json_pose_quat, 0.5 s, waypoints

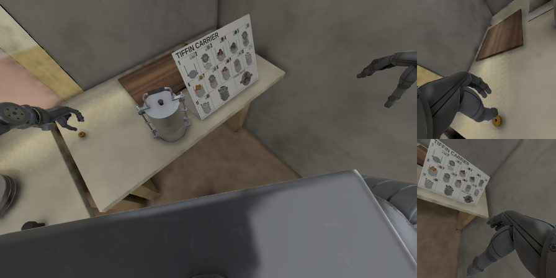R 323 -465 337, 0 0 -100, 100 0 0, 81, tips 13 -11 103, 18 89 104, 3 90 105, -11 90 102, -24 88 86. L 538 452 93, -1 -1 -100, -95 30 1, 30, tips 13 -18 105, 20 -60 105, 5 -61 106, -8 -34 56, -18 -33 50. Base. Camera 114 -11 615, 45 -8 -89, -17 -98 0
{"right": {"position": [0.323, -0.465, 0.337], "rotation": [0.001, -0.707, -0.707, 0.000], "gripper": 0.081, "thumb": [0.013, -0.011, 0.103], "index": [0.018, 0.089, 0.104], "middle": [0.003, 0.090, 0.105], "ring": [-0.011, 0.090, 0.102], "little": [-0.024, 0.088, 0.086]}, "left": {"position": [0.538, 0.452, 0.093], "rotation": [0.006, 0.590, -0.808, -0.001], "gripper": 0.030, "thumb": [0.013, -0.018, 0.105], "index": [0.020, -0.060, 0.105], "middle": [0.005, -0.061, 0.106], "ring": [-0.008, -0.034, 0.056], "little": [-0.018, -0.033, 0.050]}, "base": [0.000, 0.000, 0.000]}

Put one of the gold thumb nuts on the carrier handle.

{"right": {"rotation": [0.001, -0.707, -0.707, 0.001]}, "left": {"position": [0.543, 0.492, 0.043], "rotation": [0.000, 0.566, -0.824, 0.003], "ring": [-0.009, -0.033, 0.056]}}
